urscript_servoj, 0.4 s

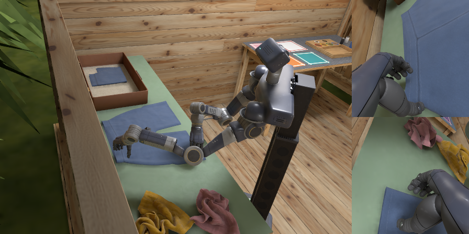R joints -14 35 -36 92 52 -95 -46, 318 133 53, 0 0 -100, -35 94 0, 62, tips 14 9 125, 21 85 126, 4 86 125, -12 86 122, -27 85 110. L joints 33 65 -45 40 64 -67 -43, 683 305 55, 0 0 -100, -83 56 0, 63, tips 15 -8 124, 21 -86 126, 4 -86 125, -12 -86 122, -26 -84 110. Torso joints 536. Base. Camera 138 1410 1165, 20 -79 -58, -95 -30 9
servoj([-0.2444, 0.6042, -0.6305, 1.6015, 0.9025, -1.6521, -0.7949]) # right
rq_move(90) # right
set_thumb([0.014, 0.009, 0.125]) # right
set_index([0.021, 0.085, 0.126]) # right
set_middle([0.004, 0.086, 0.125]) # right
set_ring([-0.012, 0.086, 0.122]) # right
set_little([-0.027, 0.085, 0.110]) # right
servoj([0.5680, 1.1419, -0.7848, 0.7058, 1.1226, -1.1723, -0.7518]) # left
rq_move(88) # left
set_thumb([0.015, -0.008, 0.124]) # left
set_index([0.021, -0.086, 0.126]) # left
set_middle([0.004, -0.086, 0.125]) # left
set_ring([-0.012, -0.086, 0.122]) # left
set_little([-0.026, -0.084, 0.110]) # left
set_torso([0.536])
set_base([0.000, 0.000, 0.0000])

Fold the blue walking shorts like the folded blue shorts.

servoj([-0.2486, 0.6166, -0.6249, 1.6065, 0.9088, -1.6638, -0.7835]) # right
rq_move(89) # right
set_thumb([0.015, 0.008, 0.125]) # right
set_little([-0.028, 0.087, 0.109]) # right
servoj([0.5708, 1.1516, -0.7870, 0.7121, 1.1254, -1.1821, -0.7433]) # left
rq_move(89) # left
set_little([-0.027, -0.087, 0.109]) # left
set_torso([0.526])
